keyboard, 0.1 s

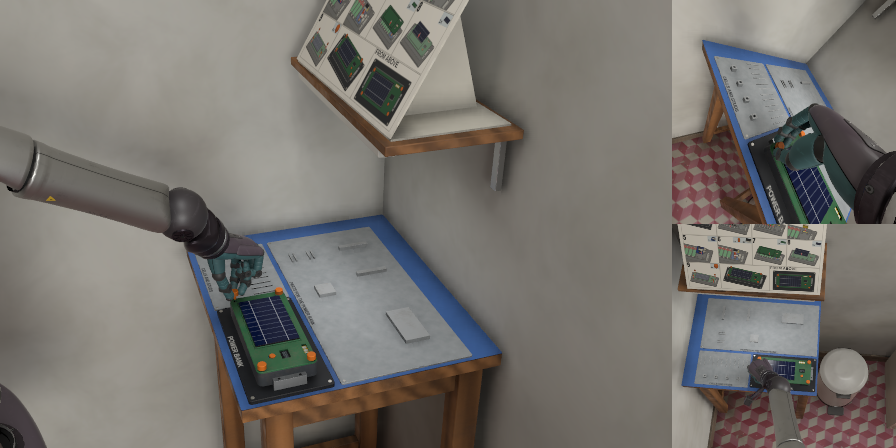R -172 710 1110, 3 100 4, 52 -5 85, 6, tips 15 35 125, 24 56 126, 6 56 126, -10 41 58, -22 41 53. Base. Camera 771, 0 47 89, 100 0 0

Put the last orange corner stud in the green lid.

> f3 j1 x6
